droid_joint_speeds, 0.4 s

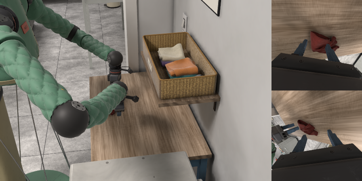R joints 65 56 -100 122 77 -40 61, 552 -117 910, -1 57 -82, 0 -82 -57, 71. L joints 31 43 -62 118 55 -84 48, 554 118 850, -5 -19 -98, -24 -95 19, 62. Torso joints 856. Base. Camera 495 -1550 1871, 9 85 -52, 99 -12 -3

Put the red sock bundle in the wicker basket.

[0.00, 0.00, 0.00, 0.00, 0.00, 0.00, 0.00, 0.36, -0.10, 0.01, 0.01, -0.14, 0.04, 0.21, -0.15, 0.43, 0.000, 0.000, 0.000, 0.000]
